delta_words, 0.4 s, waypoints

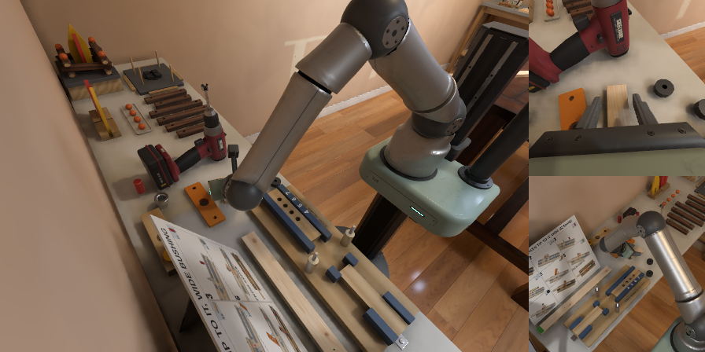R -62 556 506, -25 67 70, 94 0 33, 51. Base. Camera 588, 6 71 70, 100 -8 0

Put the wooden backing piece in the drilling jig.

R down 13 away 1 tipaway 0
